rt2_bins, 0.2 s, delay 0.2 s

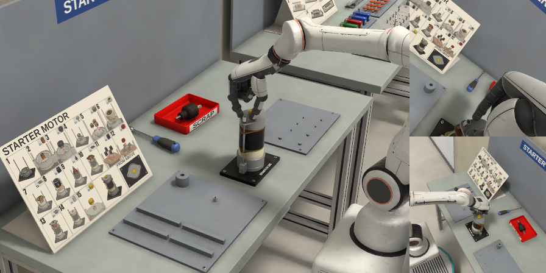R 508 -56 206, 0 0 -100, 100 0 0, 6, tips 21 47 176, 23 86 178, 9 61 105, -14 57 94, -30 55 84. Base. Camera -232 1410 1109, 44 -74 -51, -86 -52 0

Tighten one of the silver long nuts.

0 126 150 128 128 128 128 245 128 128 128 128 128 128 128 128 128 128 128 128 128 128 128 128 128 128
